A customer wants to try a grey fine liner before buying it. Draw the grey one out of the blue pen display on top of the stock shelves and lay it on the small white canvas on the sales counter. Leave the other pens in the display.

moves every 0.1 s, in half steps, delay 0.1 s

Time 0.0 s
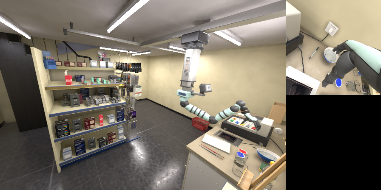C515 R778636480500600500557500418096t515488623i526605624m505606625r484606622l460602603e718649528

hold
E494496
E477487
E452472
E424456
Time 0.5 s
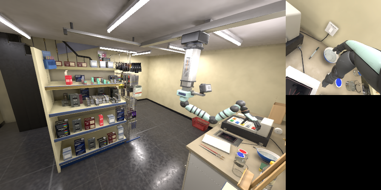C515 R778636480500600500557500418096t515488623i526605624m505606625r484606622l460602603e718649528

E398440
E374426
E354414
E340406
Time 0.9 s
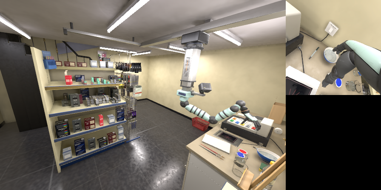C515 R778636480500600500557500418096t515488623i526605624m505606625r484606622l460602603e718649528

E331401
E329400
E332402
E342407
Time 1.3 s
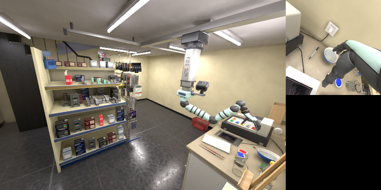C515 R778636480500600500557500418096t515488623i526605624m505606625r484606622l460602603e718649528

E357416
E377428
E402442
E430459
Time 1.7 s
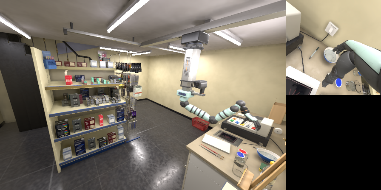C515 R778636480500600500557500418096t515488623i526605624m505606625r484606622l460602603e718649528

E459476
hold
hold
hold
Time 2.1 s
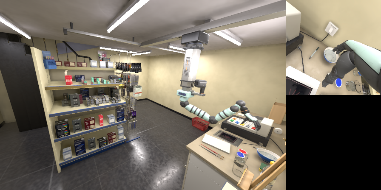C515 R778636480500600500557500418096t515488623i526605624m505606625r484606622l460602603e718649528

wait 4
Rr500499500
Rr502480500l502492504
Rr504448487l508464505
Rr505437457l512440485
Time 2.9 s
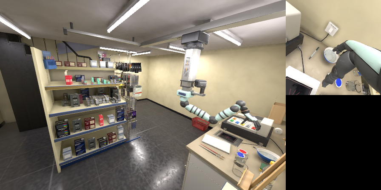C515 R778636480500600500557500418096t515488623i526605624m505606625r485594622l461598606e718649528

Rr503457447l511446458
Rr501484461l505472454
Rr500499483l501494472
Rr500500494l500501490
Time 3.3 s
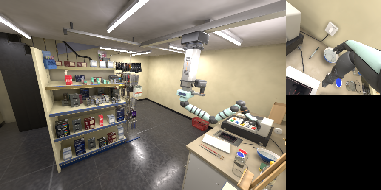C515 R778636480500600500557500418096t515488623i526605624m505606625r489540570l473537566e718649528

Rl500501496
R500492500e500492500
R500478500e500478500
R500462500e500464500
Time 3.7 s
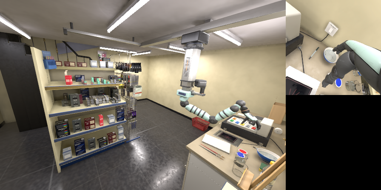C515 R778634480500600500557500418096t515488623i526605624m505606625r489540566l473538560e718648528

R500452500e502454500
R500450500e502452498
R500456500e500458500
R500460500e500458500
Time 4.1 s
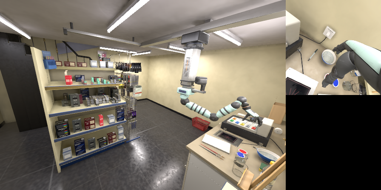C515 R778624480500600500557500418096t515488623i526605624m505606625r489540566l473538560e718638527

R500458500e500458500
R500460500e500460500
R500460500e500460500
R500462500e500460500
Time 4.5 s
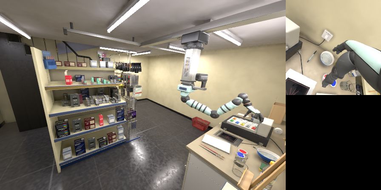C515 R778615480500600500557500418096t515488623i526605624m505606625r489540566l473538560e718629527

R500468500e498466502
R500482500e498480502
hold
hold
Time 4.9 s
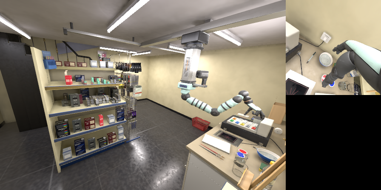C515 R778610480500600500557500418096t515488623i526605624m505606625r489540566l473538560e718622528

hold
hold
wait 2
B498497500
B494494500
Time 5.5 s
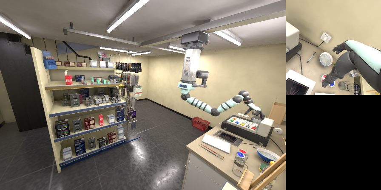C515 R778610480500600500557500418096t515488623i526605624m505606625r489540566l473538560e718622528

B491491500
B489489500
B487486500
B484483500
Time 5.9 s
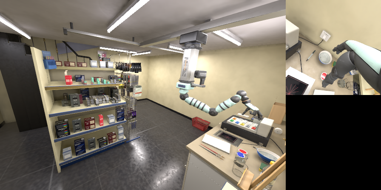C515 R772610481500600500557500418096t515488623i526605624m505606625r489540566l473538560e713622528

B481480500
B478478500
B475475500
B473472500
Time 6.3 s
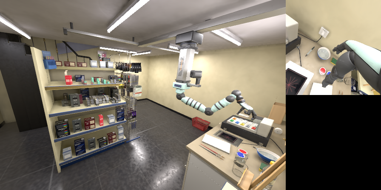C515 R760610483500600500557500418096t515488623i526605624m505606625r489540566l473538560e701622530

B471470500
B469468500
B467466499
B465463499
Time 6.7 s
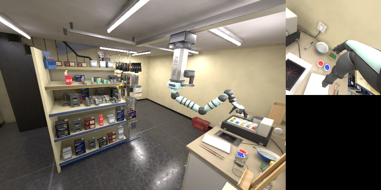C515 R741610486500600500557500418096t515488623i526605624m505606625r489540566l473538560e684622533

B462461500
B460459500
B459457500
B457456500
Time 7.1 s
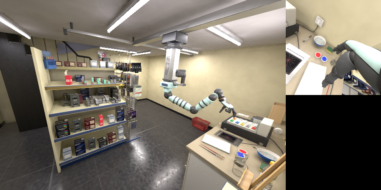C515 R717610490500600500557500418096t515488623i526605624m505606625r489540566l473538560e660622537

B455454500
B454453500
B453451500
B452450500
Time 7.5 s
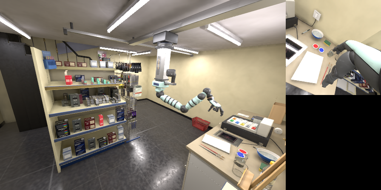C515 R689610495500600500557500418096t515488623i526605624m505606625r489540566l473538560e632622542

B451449499
B450448499
B449447500
B449447500
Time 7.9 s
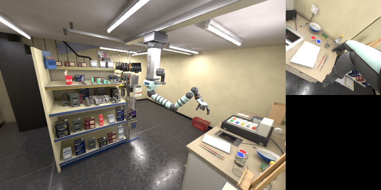C515 R657610500500600500556500417096t515488623i526605624m505606625r489540566l473538560e601622547

B449447500
B448446500
B448446500
B448447500
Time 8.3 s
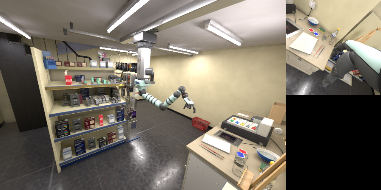C515 R625610506500600500556500417096t515488623i526605624m505606625r489540566l473538560e569622552

B448447500
B449447500
B449447499
B449448499
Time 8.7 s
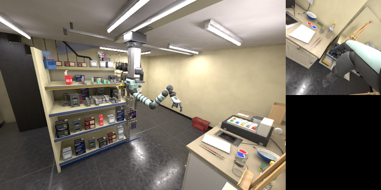C515 R593610511500600500556500417096t515488623i526605624m505606625r489540566l473538560e537622558

B450449500
B452450500
B453451500
B454452500
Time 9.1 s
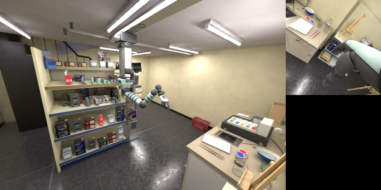C515 R565610516500600500556500417096t515488623i526605624m505606625r489540566l473538560e505622563

B455453500
B457455500
B458457500
B460459500
